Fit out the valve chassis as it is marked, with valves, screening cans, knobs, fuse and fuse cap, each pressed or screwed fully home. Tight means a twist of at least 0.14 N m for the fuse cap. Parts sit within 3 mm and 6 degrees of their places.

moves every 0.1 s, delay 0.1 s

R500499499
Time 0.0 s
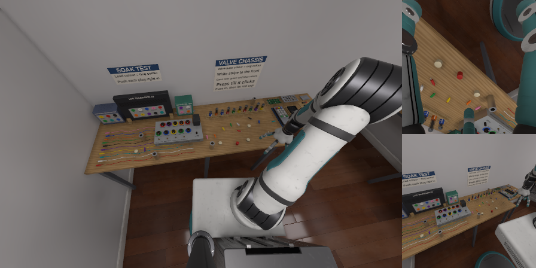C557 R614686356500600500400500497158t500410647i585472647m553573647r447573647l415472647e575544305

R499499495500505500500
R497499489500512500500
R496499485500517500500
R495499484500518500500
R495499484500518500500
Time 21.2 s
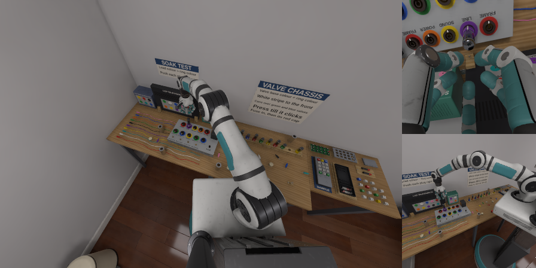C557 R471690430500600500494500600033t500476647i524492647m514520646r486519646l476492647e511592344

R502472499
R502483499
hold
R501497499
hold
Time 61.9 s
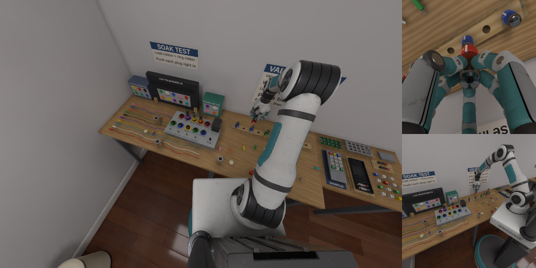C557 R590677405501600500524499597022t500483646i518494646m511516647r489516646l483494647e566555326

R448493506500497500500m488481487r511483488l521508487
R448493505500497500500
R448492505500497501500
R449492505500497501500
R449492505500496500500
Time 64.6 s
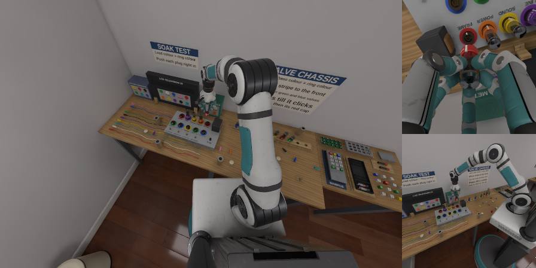C557 R508666413500600500506500600022t500483646i518494646m511516647r489516646l483495647e530554326

hold
hold
R503509500
R505520502500501500500
R507533504
R507540505
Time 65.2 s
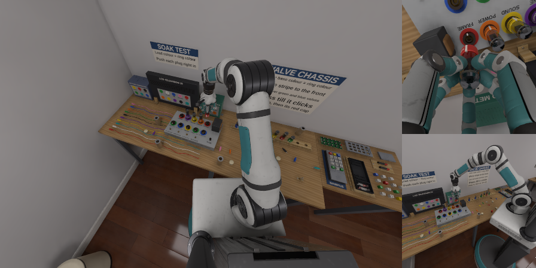C557 R509672414500600500507500600022t500483646i518494646m511516647r489516646l483495647e530556329

R505540503
R503533501500501500500
R502523499m489480487l521507488
R502515499
R502510499
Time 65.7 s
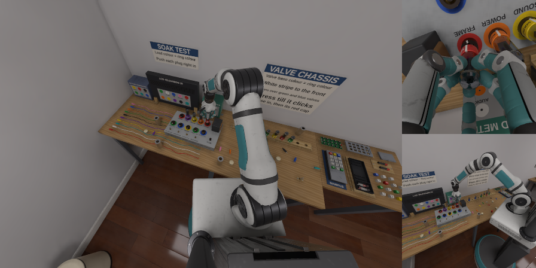C557 R510690416500600500508500600022t500483646i518494646m511516647r489516646l483495647e529565336

R501508499
R501504499
hold
hold
R501503499
R501508499
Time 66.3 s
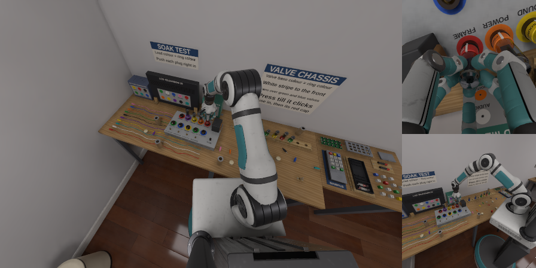C557 R510693416500600500508500600022t500483646i518494646m511516647r489516646l483495647e529567338

R501511499
R501513499
R501516498i480507488m487482487r511484489l522507486
R501517498
R501518498
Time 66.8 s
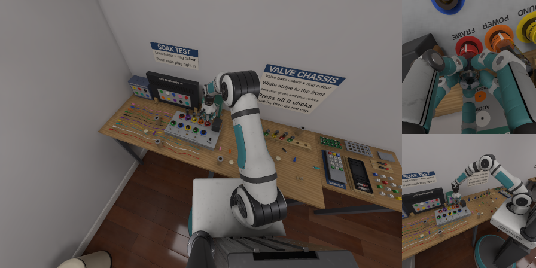C557 R510695417500600501508499600021t500482646i518494646m511515646r489515645l483494647e529569340

R501516498
R501510498
R501504498
R501500498
R501497498
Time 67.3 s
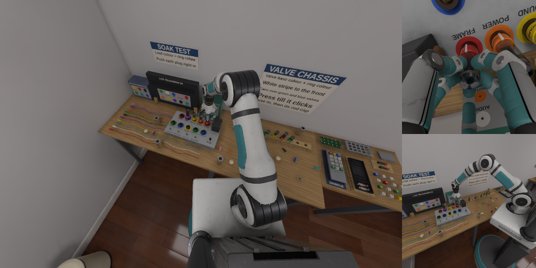C557 R510694416500600500508500600021t500482646i517494646m511516646r489515645l483494646e529569339

R501496498
hold
hold
R501498499t500508496i489504494m493490494r506491495l512504494
R501499499t500499500i499500500m500499500r500499500l501500500
Ri501500500m500501500r500501500l499500500
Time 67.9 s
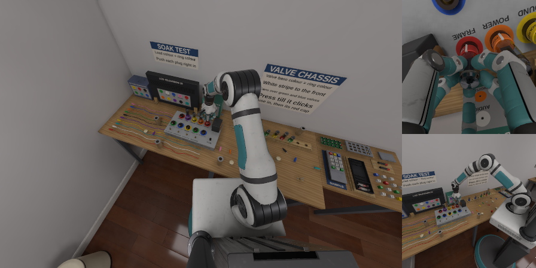C557 R510694416500600500508500600022t500482646i518494646m511516646r489516646l483494647e529568338

Rt500499500
Ri500500499m500500499r500500499l500500499
Rt500499499i501500499m501500499r499500499l499500499
Rt500496499i504499499m503503499r497503499l496499499
hold
Rt500497500i503499500l497499500
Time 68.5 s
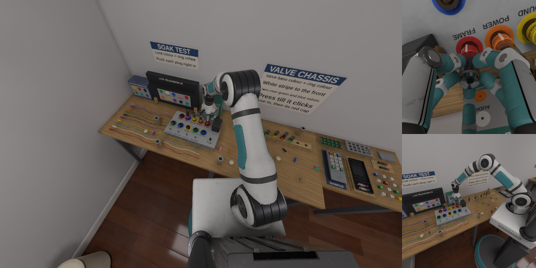C557 R510694416500600500508500600029t500478646i521493646m514519646r487519645l479493646e529568338

R501498499t500498501m500501501r499501501l498499501
R501494499i501500501m500500501r500500501e500496500
R501486499e500488500
R501478499e500481500
R501475499e500479500
